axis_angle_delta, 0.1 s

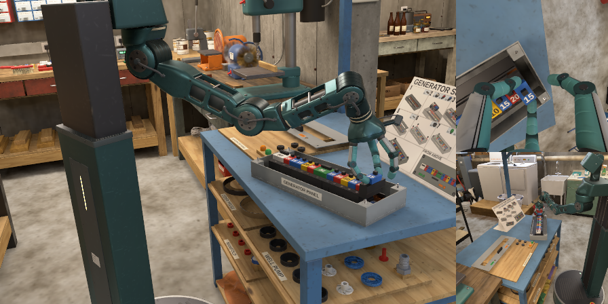R 374 -557 111, -2 -35 -94, -90 -40 17, 51, tips 0 -30 153, 34 20 153, -27 16 153. Base. Camera -603 -1105 576, 62 71 -34, 74 -67 -6

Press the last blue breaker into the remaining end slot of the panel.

position: 0.0 0.3 -0.7; rotation: -0.70 0.67 0.24 1.1; gripper: 3.6; thumb: 0.0 0.9 -0.2; index: 0.0 0.1 0.0; middle: 1.2 -0.7 -0.4
base: 0.0 0.0 0.0
